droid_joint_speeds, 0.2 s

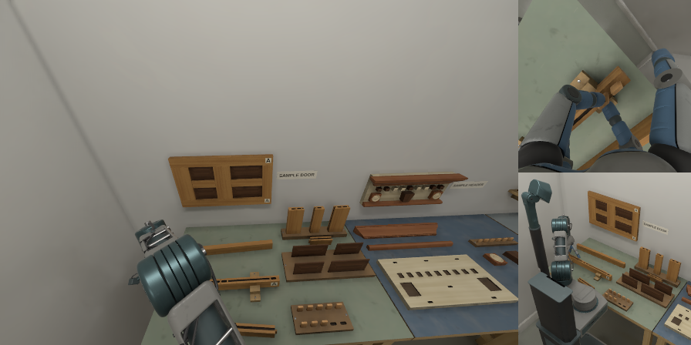R joints -90 49 40 85 0 55 41, 402 463 86, 1 0 -100, 100 0 1, 0, tips 0 -12 154, 98 0 156, 0 7 156, -105 0 153. Torso joints 590. Base. Camera 28 156 786, 85 -5 -52, -5 -100 0

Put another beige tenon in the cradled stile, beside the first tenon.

[0.00, -0.01, 0.09, 0.03, 0.00, -0.12, 0.01, 1.00, 0.000, 0.001, -0.006, 0.000, 0.000, 0.000, 0.000, 0.000, 0.000, -0.018, 0.000, -0.009, -0.002, 0.000, 0.000, 0.00]
